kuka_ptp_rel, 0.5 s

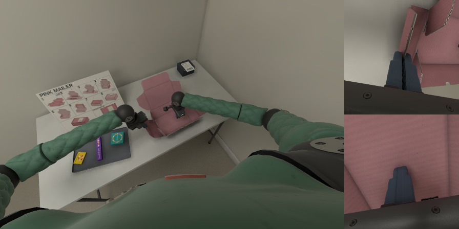R joints 32 39 -65 101 45 -82 -51, 626 -175 15, 0 -1 -100, 96 27 0, 0. L joints 34 42 -70 117 47 -71 85, 553 58 110, 10 -31 -95, 28 -90 32, 2. Torso joints 916. Base. Camera 125 -15 881, 52 -12 -85, -23 -97 0

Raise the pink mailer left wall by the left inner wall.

R: PTP_REL {A1 0.00, A2 0.02, A3 0.01, A4 0.06, A5 0.00, A6 -0.03, A7 0.03}
L: PTP_REL {A1 8.62, A2 -13.30, A3 -4.56, A4 -6.89, A5 2.02, A6 -24.85, A7 6.18}
L: GRIP(0.0)
SET_base({forward -0.1, left 0.2, turn_left 0.04})
